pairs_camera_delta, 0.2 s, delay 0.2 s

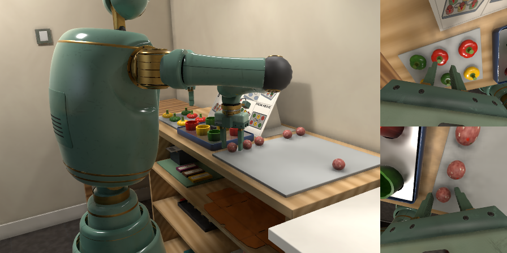R 149 68 1235, 5 96 27, 85 10 -52, 52. L 8 -117 1707, 5 96 27, -7 28 -96, 31. Base. Camera 1244, -6 -96 -27

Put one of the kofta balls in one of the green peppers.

R: position x=+0 y=+0 z=+1 grip=-19 | L: position x=+0 y=+0 z=+0 | base forward=+0 left=+0 turn_left=+0.0
